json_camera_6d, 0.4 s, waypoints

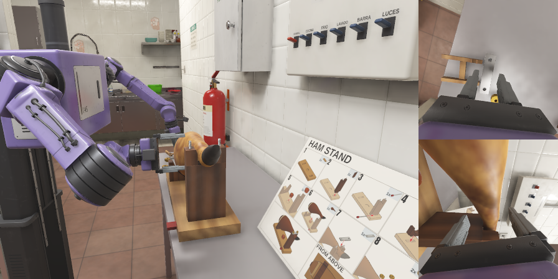R -82 38 847, 99 -7 9, -7 -100 -1, 87. L -168 44 1482, 20 92 33, 43 22 -88, 42. Base. Camera 469, -1 -97 -25
{"right": {"position": [-0.082, 0.038, 0.847], "rotation": [-0.088, -0.006, 0.996, -0.067, -0.998, -0.012], "gripper": 0.087}, "left": {"position": [-0.168, 0.044, 1.482], "rotation": [0.879, -0.320, 0.353, 0.431, 0.220, -0.875], "gripper": 0.042}, "base": [0.000, 0.000, 0.000]}

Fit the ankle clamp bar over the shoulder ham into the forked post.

{"right": {"position": [-0.082, 0.038, 0.847], "rotation": [-0.089, 0.007, 0.996, -0.073, -0.997, 0.000], "gripper": 0.087}, "left": {"position": [-0.166, 0.079, 1.494], "rotation": [0.879, -0.321, 0.352, 0.431, 0.222, -0.875], "gripper": 0.042}, "base": [-0.001, 0.000, 0.000]}
